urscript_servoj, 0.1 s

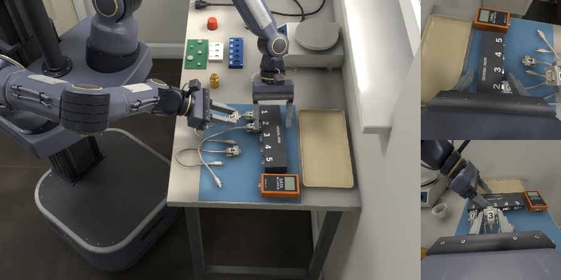R joints -11 73 31 109 14 -54 123, 480 179 98, 69 57 -44, 64 -77 1, 30. L joints 15 46 -9 92 44 32 70, 566 260 55, 36 -44 -82, -77 -64 0, 78. Torso joints 502. Base. Camera 1016 -515 1189, -39 44 -81, 78 63 -3
servoj([-0.1849, 1.2824, 0.5474, 1.9102, 0.2473, -0.9493, 2.1419]) # right
rq_move(185) # right
servoj([0.2564, 0.8074, -0.1644, 1.6014, 0.7599, 0.5519, 1.2215]) # left
rq_move(75) # left
set_torso([0.502])
set_base([0.000, 0.000, 0.0000])

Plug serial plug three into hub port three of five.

servoj([-0.1849, 1.2809, 0.5482, 1.9106, 0.2482, -0.9487, 2.1410]) # right
rq_move(207) # right
servoj([0.2591, 0.8127, -0.1616, 1.5998, 0.7621, 0.5479, 1.2176]) # left
set_base([0.000, 0.000, -0.0003])
